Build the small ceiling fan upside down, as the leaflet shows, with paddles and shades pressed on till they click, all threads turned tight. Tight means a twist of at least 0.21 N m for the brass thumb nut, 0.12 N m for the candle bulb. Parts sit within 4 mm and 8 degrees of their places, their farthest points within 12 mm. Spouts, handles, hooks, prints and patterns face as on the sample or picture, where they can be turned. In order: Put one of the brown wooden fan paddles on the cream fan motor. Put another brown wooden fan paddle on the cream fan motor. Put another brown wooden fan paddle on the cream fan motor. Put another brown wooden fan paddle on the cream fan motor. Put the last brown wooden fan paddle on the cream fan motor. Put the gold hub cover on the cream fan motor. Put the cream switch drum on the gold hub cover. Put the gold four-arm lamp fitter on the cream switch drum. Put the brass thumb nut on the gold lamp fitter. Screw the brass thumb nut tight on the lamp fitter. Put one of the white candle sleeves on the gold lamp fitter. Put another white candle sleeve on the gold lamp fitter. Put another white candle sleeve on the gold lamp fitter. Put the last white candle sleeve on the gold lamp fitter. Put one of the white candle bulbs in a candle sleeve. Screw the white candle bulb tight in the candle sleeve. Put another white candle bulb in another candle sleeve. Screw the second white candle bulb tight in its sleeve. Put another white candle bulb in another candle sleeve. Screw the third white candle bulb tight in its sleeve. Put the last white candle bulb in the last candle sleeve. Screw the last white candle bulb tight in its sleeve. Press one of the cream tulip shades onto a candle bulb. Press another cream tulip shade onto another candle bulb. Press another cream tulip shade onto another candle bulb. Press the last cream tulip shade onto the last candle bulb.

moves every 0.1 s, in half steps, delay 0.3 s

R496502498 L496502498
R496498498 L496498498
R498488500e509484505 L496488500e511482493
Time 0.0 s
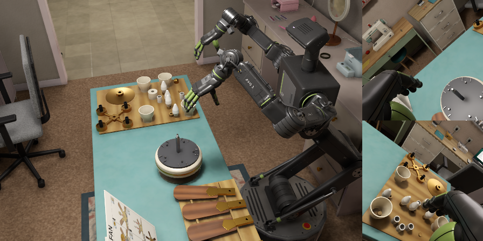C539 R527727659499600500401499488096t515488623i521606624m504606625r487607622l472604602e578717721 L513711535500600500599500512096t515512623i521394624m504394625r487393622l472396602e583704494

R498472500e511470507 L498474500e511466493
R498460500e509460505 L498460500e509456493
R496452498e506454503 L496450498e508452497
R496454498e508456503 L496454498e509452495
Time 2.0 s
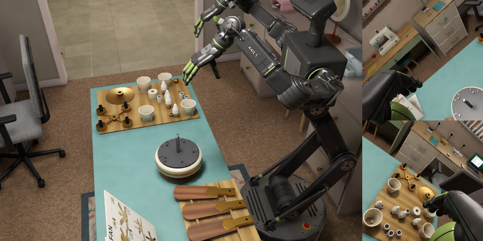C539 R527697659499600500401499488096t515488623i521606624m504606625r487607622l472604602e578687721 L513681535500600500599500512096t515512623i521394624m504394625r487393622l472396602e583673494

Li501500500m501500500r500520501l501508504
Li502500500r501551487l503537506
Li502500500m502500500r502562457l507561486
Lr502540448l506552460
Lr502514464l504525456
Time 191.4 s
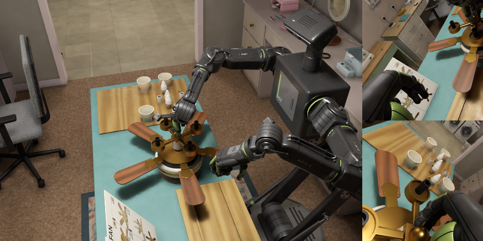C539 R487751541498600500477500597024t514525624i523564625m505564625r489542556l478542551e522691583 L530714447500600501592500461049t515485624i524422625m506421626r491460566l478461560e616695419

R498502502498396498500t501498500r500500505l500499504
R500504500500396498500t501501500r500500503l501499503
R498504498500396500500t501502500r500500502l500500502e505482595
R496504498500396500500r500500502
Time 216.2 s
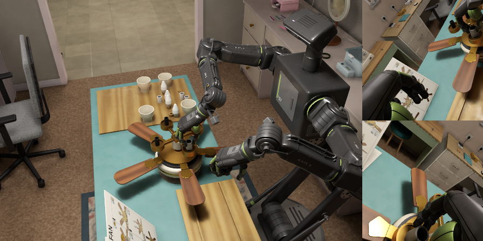C539 R499745520499600500401499490019t515528624i524561626m506563625r490543556l478542551e520689599 L530714447500600501592500461049t515485624i524422625m506421626r491460566l478461560e616694419

hold
hold
hold
Rt501507499i499497499m500496499
R496502502t500500501i500499500m500499500
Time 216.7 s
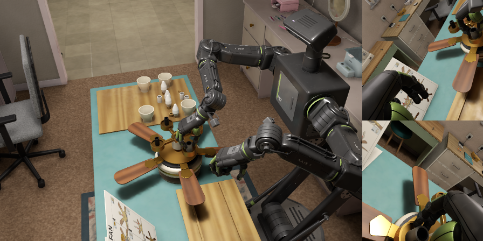C539 R499747520499600500401499490018t515528624i524561626m506563625r490543556l478542551e519690599 L530714447500600501592500461049t515485624i524422625m506421626r491460566l478461560e616694419

R496500502t500498500i500502500m500502500
R498496502t500497500i500504500m500504500
R495478506t500491499i500514499m500511499r500499502l500499501
R492460515500498500500m500510500r500496504l501497503
R485456547500496500500t500496500i500508500r500499505l501498505e506466553
R475464582500494500500m500502500r500499503l500499503e508472589
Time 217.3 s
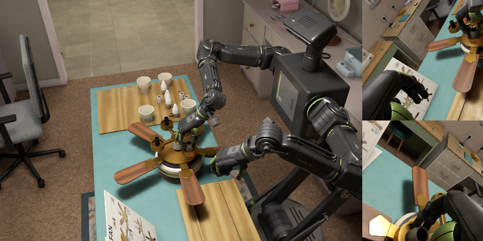C539 R499746520499600500401499490025t515525625i524564626m506566626r490543556l478542551e520689599 L530714447500600501592500461049t515485624i524422625m506421626r491460566l478461560e616694419

R468480601500492498500r500501504l500500502e512486610
R468496605500490498500i499499500r500500504l500500502e519494615
R468506605500490500500
R468510605500492500500r500500502l501500502
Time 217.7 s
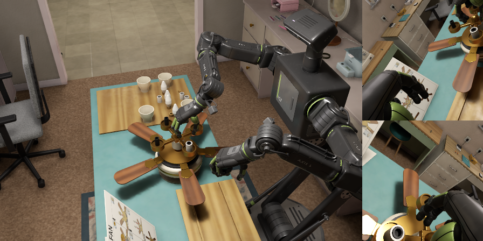C539 R497738530499600500401499487041t515519625i524575625m506575626r490541561l478539555e520685610 L531714447500600501592500461049t515485624i524422625m506421626r491460566l478461560e616694419

R470514605500492498500
R470516605500492498500r500499501l500500502
R468518605500490500500r500499501l500500502e554516597
R466520605500490500500e560516593
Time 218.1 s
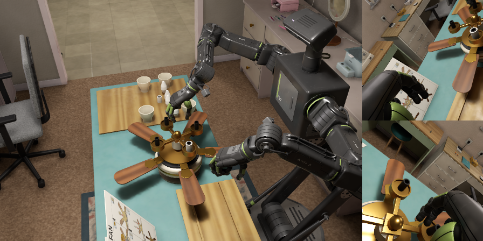C539 R490738556499600500402499479040t515519625i523574625m506574625r490541565l479539558e527689639 L530714447500600501592500461049t515485624i524422625m506421626r491460566l478461560e616694419

R468522605500492500500e561518581
R468522603500492500500
R468520603500492500500
R468522605500492500500
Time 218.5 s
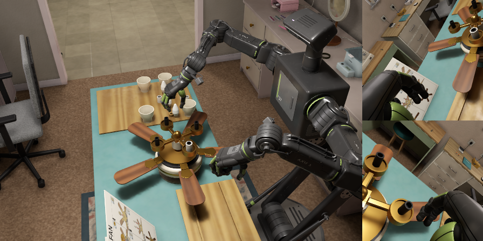C539 R484741578499600499404499472040t515519625i523574625m506574625r490540566l479539560e538693657 L530714447500600501592500461049t515485624i524422625m506421626r491460566l478461560e616694419

R468522605500492500500
R468522603500490500500
R468522603500490500500
R468524603500492500500
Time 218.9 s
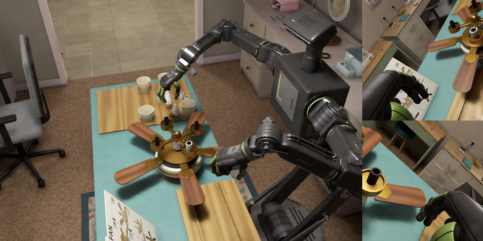C539 R478745598499600499405499467040t515519625i523574625m506575625r490540566l479539560e546698666 L530713447500600501592500461049t515485624i524422625m506421626r491460566l478461560e616694419

R468526605500492500500
R468528603502490500500e532502518
R469532599502490500500e524502515
R469534599500492500500
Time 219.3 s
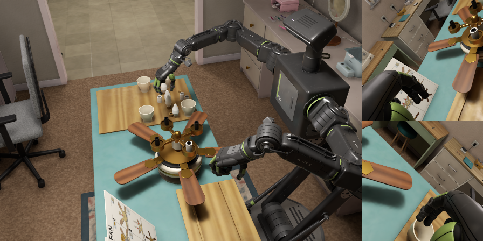C539 R472749621499600499408499461040t515519625i523574625m506575625r490540566l479539560e555702672 L530713447500600501592500461049t515485624i524422625m506421626r491460566l478461560e616694419

R471542599500492500500
R471550597502492500500
R472560589502492500500
R473568579500492500500
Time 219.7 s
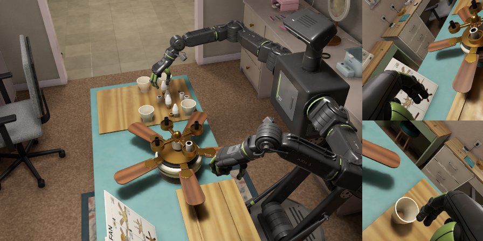C539 R466755643500600498411499455040t515519625i523574625m506575625r490540566l479539560e556703673 L530713447500600501592500461049t515485624i524422625m506421626r491460566l478461560e616694419

R478580566502494500500
R483586546502496500500
R487572527
R493550511
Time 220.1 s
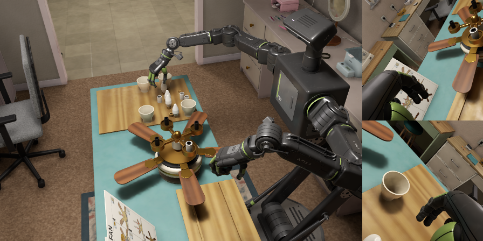C539 R461767662500600498413499450040t515519625i523574625m506575625r490540566l479539560e550708669 L530713447500600501592500461049t515485624i524422625m506421626r491460566l478461560e616694419

R495526506
hold
hold
R494504501
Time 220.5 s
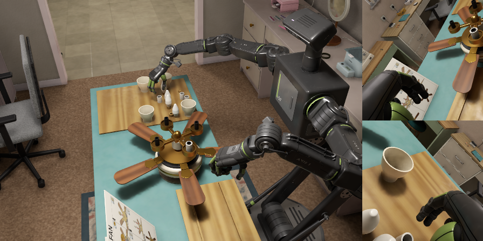C539 R459783668500600498414499448040t515519625i523574625m506575625r490540566l479539560e545717663 L530713447500600501592500461049t515485624i524422625m506421626r491460566l478461560e616694419

hold
R494506501
R494520501
R494536501502500500500
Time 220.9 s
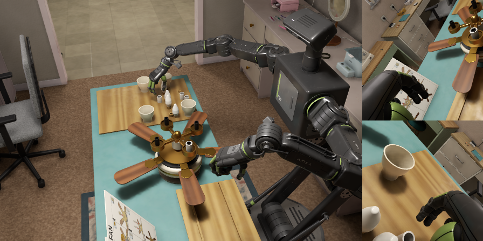C539 R459783668500600499414499449040t515519625i523574625m506575625r490540566l479539560e544717663 L530713447500600501592500461049t515485624i524422625m506421626r491460566l478461560e616694419

R494544503
R492544503e504510500
R492538503e504508500
R494528501e509504507
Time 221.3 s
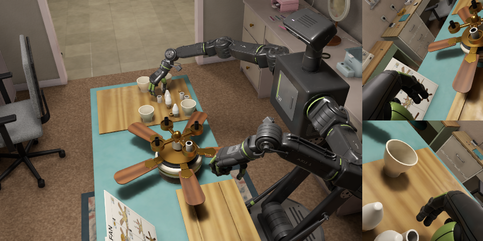C539 R459789668500600499414499448040t515519625i523574625m506575625r490540566l479539560e543720661 L530713447500600501592500461049t515485624i524422625m506421626r491460566l478461560e616694419

R494516501
hold
hold
R494504503
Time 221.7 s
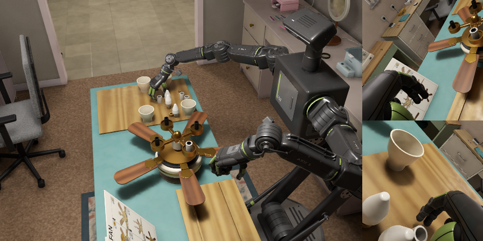C539 R459794668499600499414499449040t515519625i523574625m506575625r490540566l479539560e541723659 L530713447500600501592500461049t515485624i524422625m506421626r491460566l478461560e616694419

Rt500506500i500495500m500495500
hold
Rt500505500i500495500m500495500
Rt500505500i500495500m500495500
Rt500505500i500495500m500495500
Rt500505500i500495500m500495500
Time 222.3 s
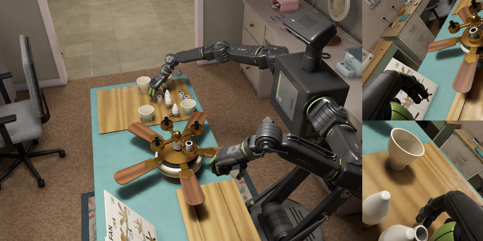C539 R459794668499600499414499449032t515523625i523570626m506571625r490540566l479539560e541723658 L530713447500600501592500461049t515485624i524422625m506421626r491460566l478461560e616694419

Rt500505500i500494500m500495500
Rt500500499i500499500m500495500
Rt500506498i500497499m500498499
Rt501514496i499495498m500496498r500500498l500500498
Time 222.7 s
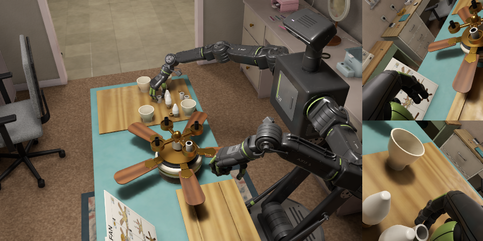C539 R459794668499600499414499449021t515528625i524565626m506565625r490540566l479539560e541723658 L530713447500600501592500461049t515485624i524422625m506421626r491460566l478461560e616694419

Rt502522493i499491497m500493496r500500497l501500497
Ri499490497m499491496r500500497
R494500501r500500497l501501497
R494478501r500500497
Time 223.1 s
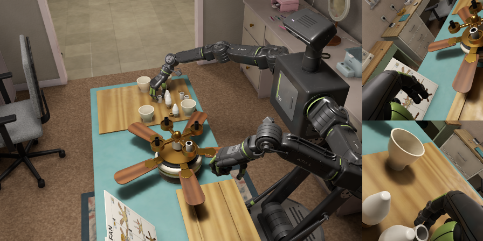C539 R458794668499600499414499449019t515529624i524563626m506563625r490540565l479539559e541723658 L530713447500600501592500461049t515485624i524422625m506421626r491460566l478461560e616694419

R496454500r500500497l500500498
R498432482i498489497r500500497l500500498
R499422458
R499426434t502519494r500501497l500501498
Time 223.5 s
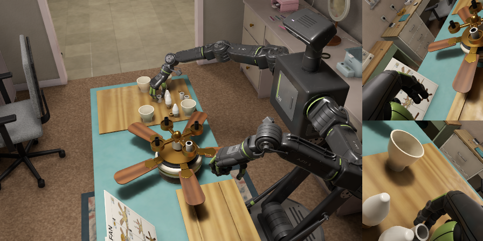C539 R458792668499600500414499449018t515531624i525563625m505563625r490540561l479540555e542722660 L530713447500600501592500461049t515485624i524422625m506421626r491460566l478461560e616694419

R499438415
R500450407e528460523 Le518506498
R501454403r499501499l500501499
R501460401
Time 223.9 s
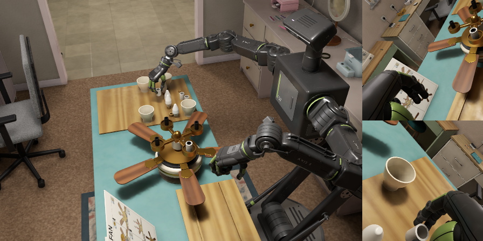C539 R460774658499600500414499449018t515531624i525563626m505563625r491541558l479540553e549710668 L530713447500600501592500461049t515485624i524422625m506421626r491460566l478461560e616694419

R503464402
R503464400r500502499
R501466400e493474493
R501468400
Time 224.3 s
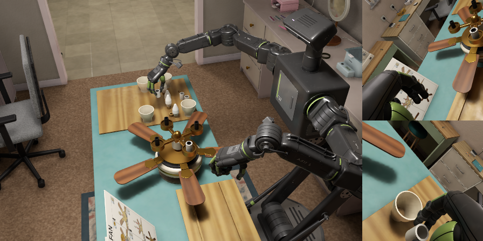C539 R460765639499600500414499449018t515531624i525563626m505563625r490541557l478541552e549705668 L530714447500600501592500461049t515485624i524422625m506421626r491460566l478461560e616694419

R501468400
R501470398
R501470398
R503470400e477472471
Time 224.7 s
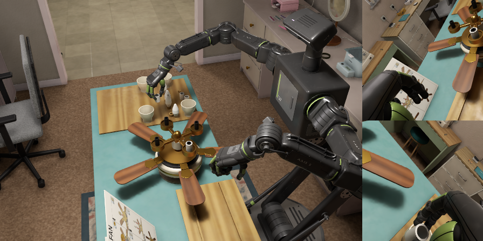C539 R462757618499600500414499449018t515531624i524563626m505563625r490543556l478542551e545700665 L530714447500600501592500461049t515485624i524422625m506421626r491460566l478461560e616694419

R503470400e474470465
R501472400e474470461
R501470398t503519494i497489496l500500499e473470455
R501472400e473472451
